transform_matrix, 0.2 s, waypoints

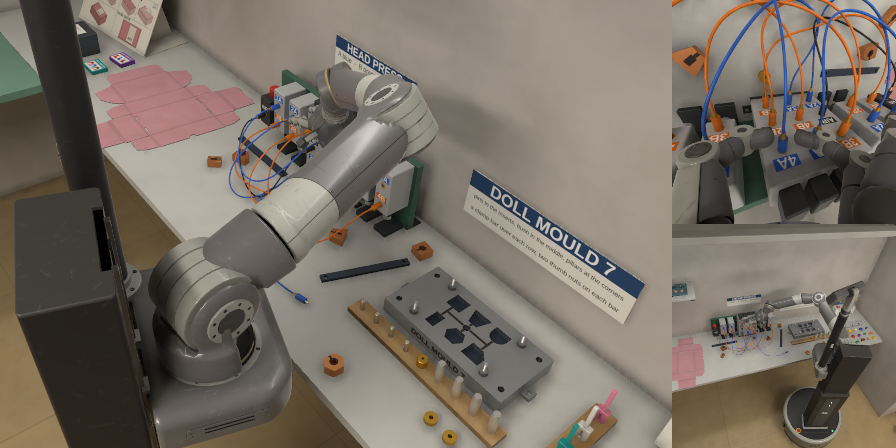R 483 630 171, 13 40 -91, -31 89 34, 23, tips 0 -24 157, 30 125 156, 0 22 159, -30 125 157. Base. Camera -22 -604 1107, 30 69 -66, 94 -35 6
matrix: -0.943 -0.306 0.130 0.483 -0.234 0.888 0.397 0.630 -0.237 0.344 -0.909 0.171; gripper: 0.023; thumb: 0.000 -0.024 0.157; index: 0.030 0.125 0.156; middle: 0.000 0.022 0.159; ring: -0.030 0.125 0.157
base: 0.000 0.000 0.000

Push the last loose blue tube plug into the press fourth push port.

matrix: -0.943 -0.306 0.130 0.483 -0.233 0.888 0.397 0.630 -0.237 0.344 -0.909 0.171; gripper: 0.020; thumb: 0.000 -0.023 0.158; index: 0.030 0.125 0.157; middle: 0.000 0.021 0.160
